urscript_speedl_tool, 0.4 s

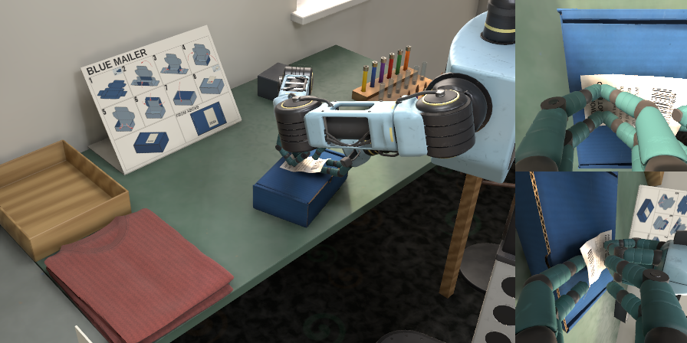R 163 892 1320, -71 56 42, -48 -83 29, 21, tips 18 -24 132, 19 12 131, -19 15 130, -19 -25 131. L 97 921 1361, 1 100 2, 86 0 -52, 0, tips 18 4 130, 19 -5 129, -19 -2 129, -19 7 129. Base. Camera 1807, 0 58 82, 100 0 0

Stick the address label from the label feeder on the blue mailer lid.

speedl(in_tool([-0.001, -0.047, -0.107, -0.27, 0.01, 0.01]), a=5) # right
rq_move(172) # right
set_thumb([-0.001, -0.010, 0.001]) # right
set_index([0.000, 0.037, 0.000]) # right
set_middle([0.000, 0.032, 0.000]) # right
set_ring([0.000, -0.011, 0.001]) # right
speedl(in_tool([0.000, 0.003, -0.001, 0.00, 0.00, 0.00]), a=5) # left
rq_move(255) # left
set_thumb([0.000, 0.000, 0.000]) # left
set_index([0.000, 0.000, 0.000]) # left
set_middle([0.000, 0.000, 0.000]) # left
set_ring([0.000, 0.000, 0.000]) # left
set_base([0.000, 0.000, 0.000])
